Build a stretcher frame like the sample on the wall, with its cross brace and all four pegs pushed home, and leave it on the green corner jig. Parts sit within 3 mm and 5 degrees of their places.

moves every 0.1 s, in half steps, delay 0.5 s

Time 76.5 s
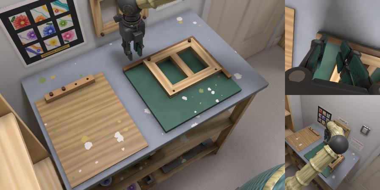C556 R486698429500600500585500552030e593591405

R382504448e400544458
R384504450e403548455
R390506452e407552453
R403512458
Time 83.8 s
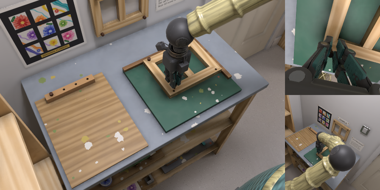C556 R527701398500600500585500552012e626575395

hold
R500504500
hold
hold
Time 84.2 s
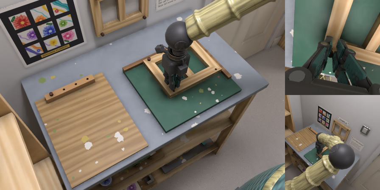C556 R527704398500600500585500552012e624575396

R500504500
R502508501
R502514501
R500522500e490508510
R498524499
R500526497
R501526498
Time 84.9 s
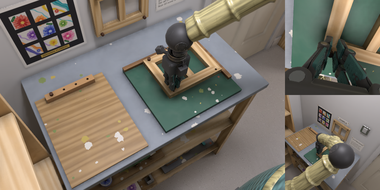C556 R527705398499600500585500552012e623575396

R500526500
R500520500
R500516500
hold
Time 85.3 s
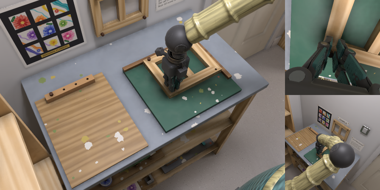C556 R526707398500600500585500553012e622576397

hold
R500508500
R498502499500500500518
R498500499
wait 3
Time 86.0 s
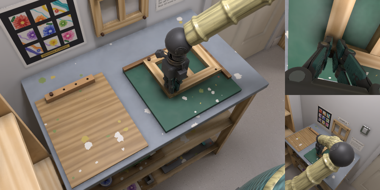C556 R527709398500600500585500553012e621577397

R500500500
hold
hold
R500484500
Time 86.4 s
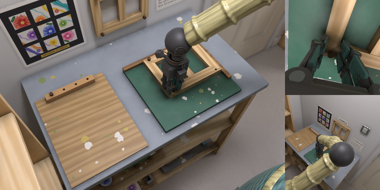C556 R526710398500600500585500553030e621577397

R496466499e516494493
R473448499e505492491
R446444497e479492488
R409462498e434498493
R383490495e398510499
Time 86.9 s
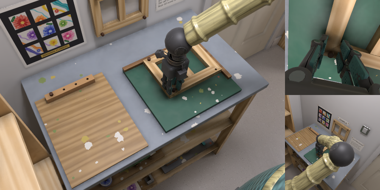C556 R527709398500600500585500553030e621577397

R370504495e383520501
R370506495e386526498
R372502497e389528495
R370502495e391534492
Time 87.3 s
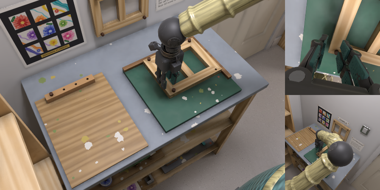C556 R518699398500600500585500553030e621575395

R369504497e392538490
R369504497e395544487
R370502498e396548483
R372504497e398552479
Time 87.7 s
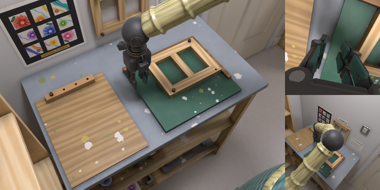C556 R491699397501600500585500552030e597579394

R370504495e396556475
R372504497e396564473
R372504497e398572467
R373504498e398578461
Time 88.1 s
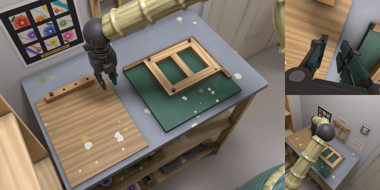C556 R463699396501600500585500553030e573587392

R380508498e402584456
R396512498e413582458
R432520499
R470526502
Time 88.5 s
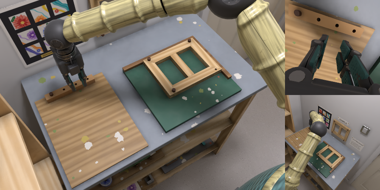C556 R435699395501600499585500552030e551600387

R495518503
R500506503
hold
hold
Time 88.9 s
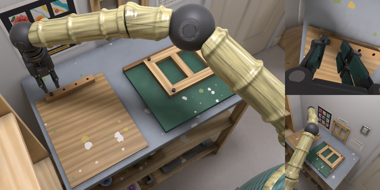C556 R411701394501600499585500552030e529618377

hold
hold
hold
R500514500
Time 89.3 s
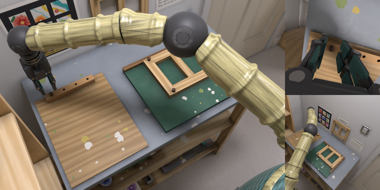C556 R409705394500600500585500552030e526623376

R500526503
R500534503
R500530500
R500518497
hold
R500498500
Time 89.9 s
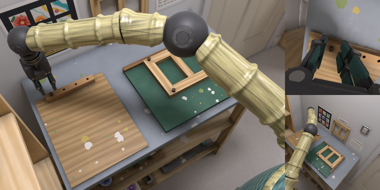C556 R409705394500600500585500552030e526623376

R500498500500500500470
hold
hold
hold
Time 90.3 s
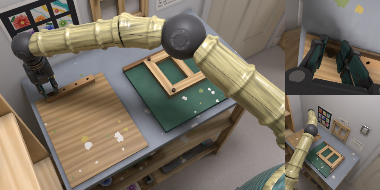C556 R409712394500600500585500552030e525625377

hold
hold
R500484500
R500466500
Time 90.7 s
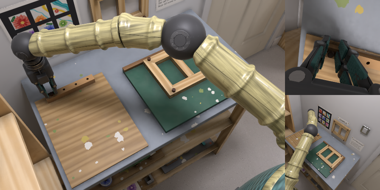C556 R409711394500600500585500552013e525625376

R503444500
R510436500e516472500
R536436506e539450516
R568448514e566430530
R599468521e588418543
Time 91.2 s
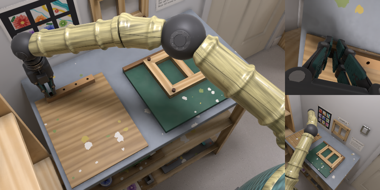C556 R409711394500600500585500552012e525625376

R620490523e603422550
R628500523e608430548
R629502525e608438544
R629502525e608446538
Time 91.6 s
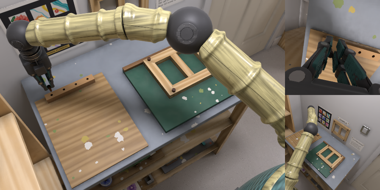C556 R412698395500600501585500552012e529617377

R630502523e608452536
R631502526e609458531
R631502526e609462527
R629504525e608470523
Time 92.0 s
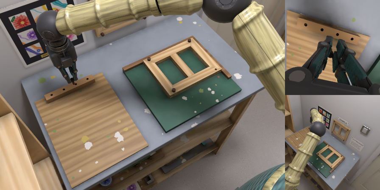C556 R436694399499600501585501552012e551600387

R629502525e612472521
R631502526e613478517
R631502526e615482513
R632504524e616488512
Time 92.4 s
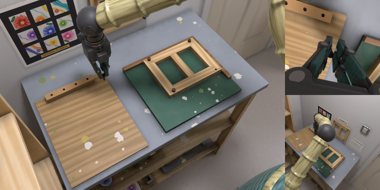C556 R464695405499600500585501552012e574589394

R629502525e616492509
R629502525e620496504
R629502525e618502500
R629504525e622508496
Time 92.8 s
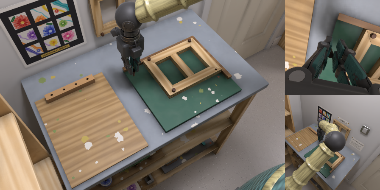C556 R492695410499600500585501553012e599582399

R629504525e624514493
R631502526e627520489
R628502526e625524485
R622504524e620530482
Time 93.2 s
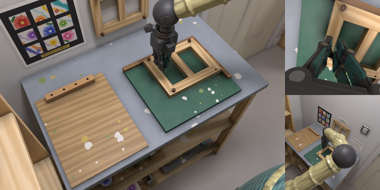C556 R520696416499600500585501553012e625581401

R606506521e603530481
R568516514e563524489
R532522508e521512499
R509518505e500502503
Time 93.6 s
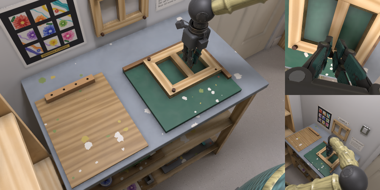C556 R547696421499600500585501553012e653584400

Re497500503
hold
R500500500
hold
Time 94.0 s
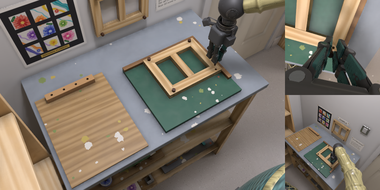C556 R569698425498600500585502553012e675591397

hold
R501504496
R501510493501500498500
R499514494
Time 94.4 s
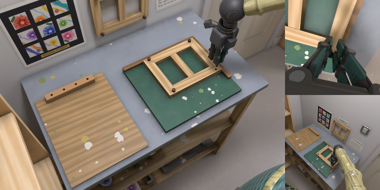C556 R570700426500600500585500553012e676591398

R497514497
R498514499
R500514500
hold
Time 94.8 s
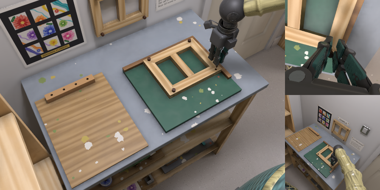C556 R571701425500600500585500553012e675591398

hold
hold
R500506500
R500508503
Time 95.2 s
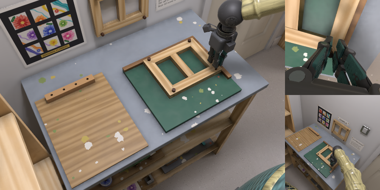C556 R570704425500600500585500553012e673591398

R500514503
R500520500e501510508
R500524500
R501526498
R498526499
R498524499
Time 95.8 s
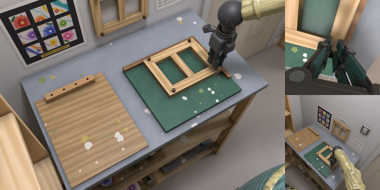C556 R570705425500600500585500553012e673591399

R500520500
hold
hold
R500510500502500501500
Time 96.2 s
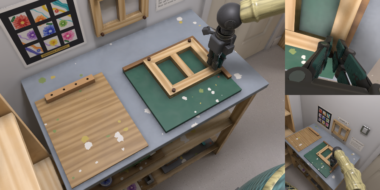C556 R570708425500600500585500553012e672592400

R498502499502500501518
R498500499
hold
hold
hold
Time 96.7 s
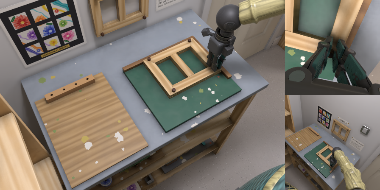C556 R570709425501600500585499553012e671592401

hold
R500484500
R501466498e517496488
R508436493e533492475
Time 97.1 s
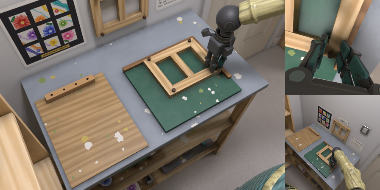C556 R570710425500600500585500553030e671592400

R516420487500500500540e543488466
R521434484500500500540e542492467
R522462482500500500540e547518487
R524478483498500499540e561562513
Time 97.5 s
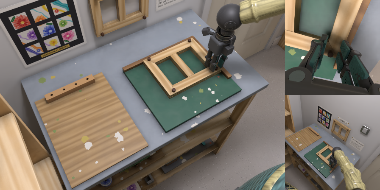C556 R570707425500600500585500553030e672592400

R525478485498500499540e572598532
R525478485498500499528e565604534
R524476483e554592526
R529474477e555598521
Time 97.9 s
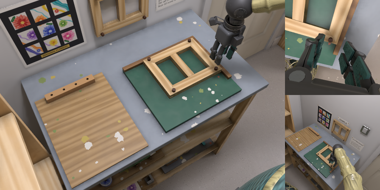C556 R574693422500600501585500553056e681590393

R542468470e558618521
R552466467e556620514
R545472470e541600510
R532478477e522570508
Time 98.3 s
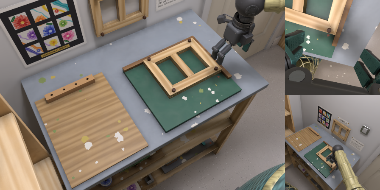C556 R579688419500600500585500553112e695607398

R517486485e511540506
Re503512503
hold
hold
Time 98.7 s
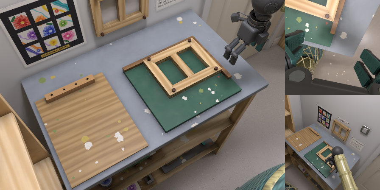C556 R589682413499600500585500553112e707631402

hold
hold
hold
hold
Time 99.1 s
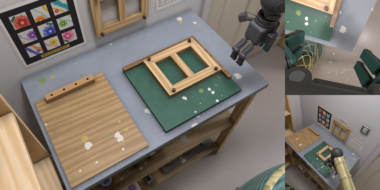C556 R592679411500600500585500553112e710642403

hold
hold
hold
hold
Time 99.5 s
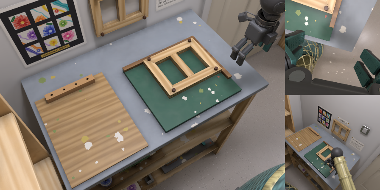C556 R592679411500600500585500553112e710642403

hold
hold
hold
hold
